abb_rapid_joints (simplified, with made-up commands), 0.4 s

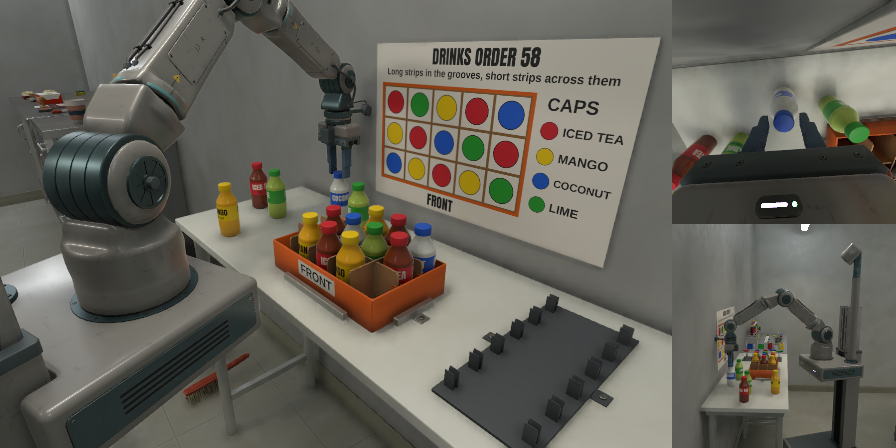R joints -13 46 -15 79 13 57 14, 665 37 133, 0 0 -100, -34 -94 0, 43. Torso joints 533. Base. Camera -226 -519 434, 77 50 -39, 53 -85 -2
MoveAbsJ [-12.8,46.3,-15.2,79.0,13.0,56.6,14.5], v10, fine, tool0;
g_MoveTo 43.5;
Set_torso [532.5];
Set_base [0.0,0.0,0.0];

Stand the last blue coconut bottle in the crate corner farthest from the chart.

MoveAbsJ [-12.8,46.6,-15.1,79.3,13.1,55.9,14.4], v20, fine, tool0;
